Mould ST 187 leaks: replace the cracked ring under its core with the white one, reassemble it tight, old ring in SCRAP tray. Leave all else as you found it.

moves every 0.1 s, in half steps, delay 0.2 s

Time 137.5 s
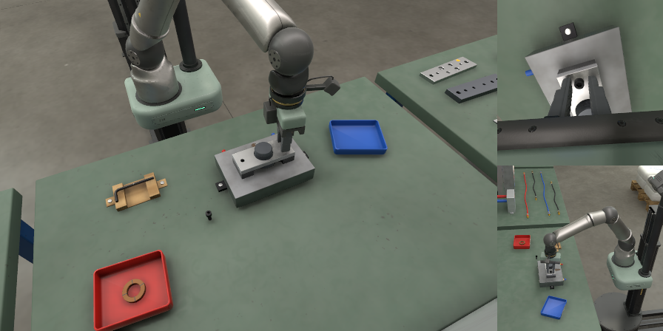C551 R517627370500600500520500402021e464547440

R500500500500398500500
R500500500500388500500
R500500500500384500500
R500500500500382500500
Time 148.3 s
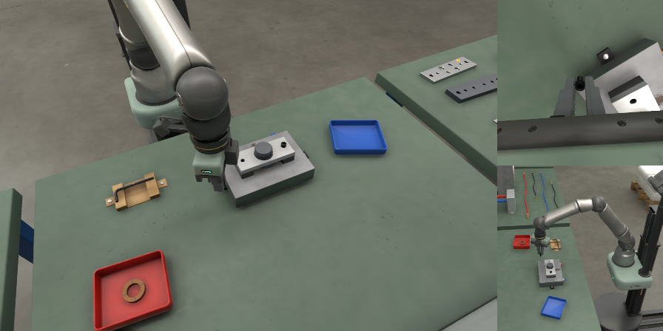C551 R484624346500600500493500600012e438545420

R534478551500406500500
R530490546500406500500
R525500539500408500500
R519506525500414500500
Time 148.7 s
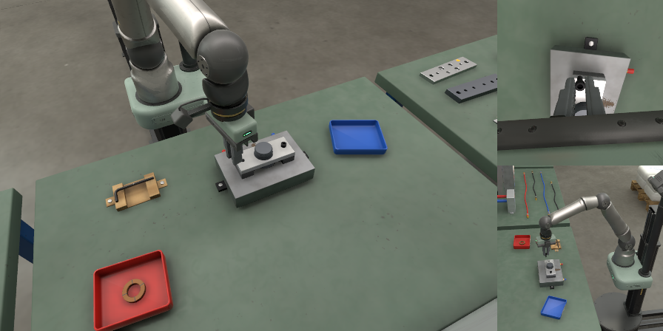C551 R492619357500600500429500570012e435541425

R510506513500422500500
R502506504500444500500
R500506500501468498500
R500504500500486500500
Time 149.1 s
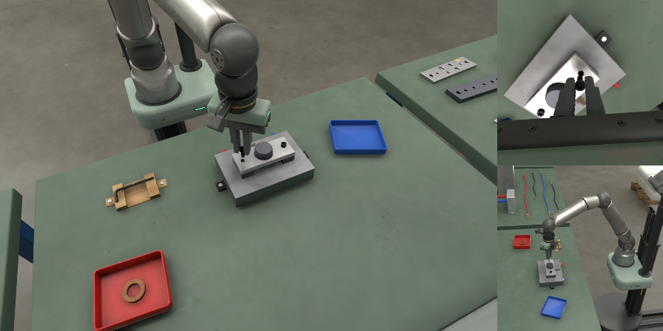C551 R494620360500600499402500521012e434541425

R500502500
R502500501500500500500
hold
hold
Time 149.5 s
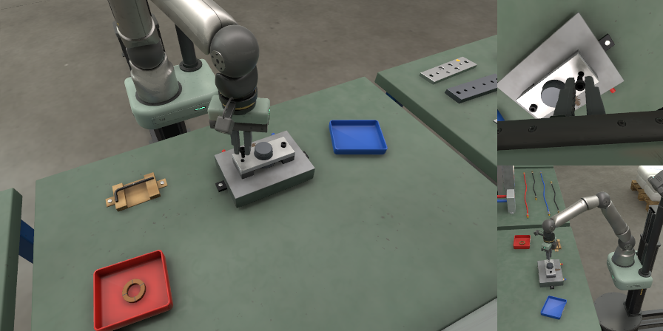C551 R494621360500600500401500515012e433541424

hold
R500502500
R498506499
R498512499
R498518499
R497520500
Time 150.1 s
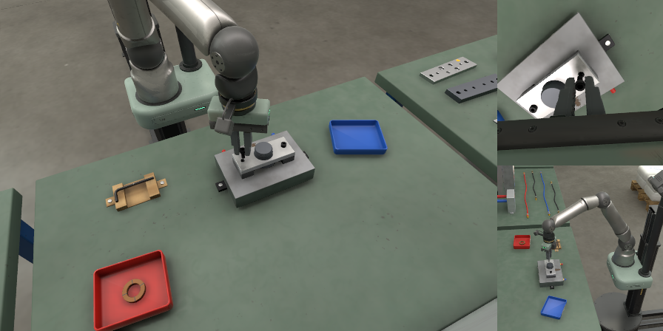C551 R494622360500600500401500515012e433542424

R500520500
R500514500
R500508500
hold
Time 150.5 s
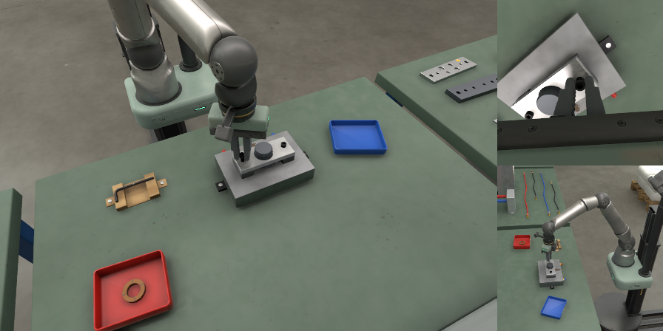C551 R494626360500600500401500515012e434542423

R500500500500500500510
R500500500500500500509
hold
hold
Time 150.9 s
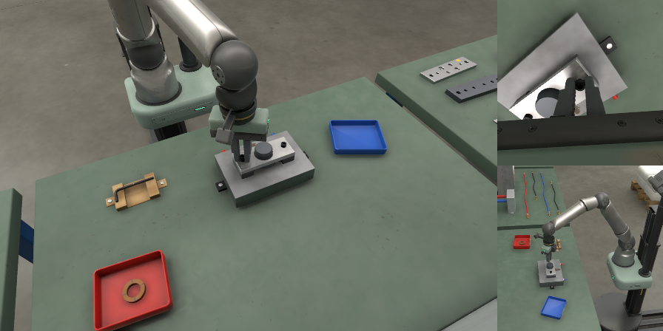C551 R494627360500600500401500515022e434542423

hold
hold
R500500500500500500479
hold
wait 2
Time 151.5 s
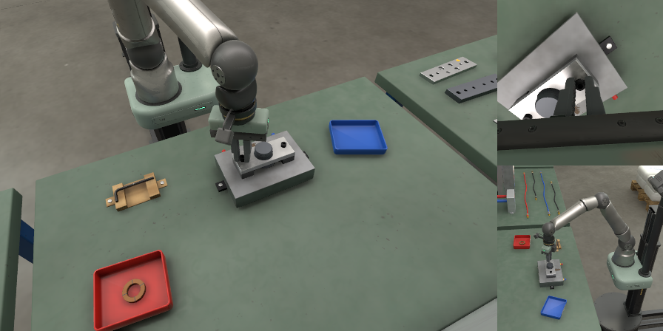C551 R494627360500600500401500515012e434542423

R500500500500522500500
R500500500500562500500
R500500500500592500500
R500500500500608500500
R501500498500614500500
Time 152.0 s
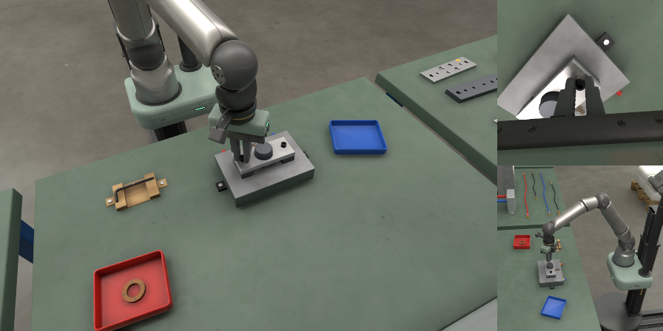C551 R494627360500600500411500545012e436542424

R501500498500616500500
R501500498500618500500
R501500498500618500500
R501500498500618500500
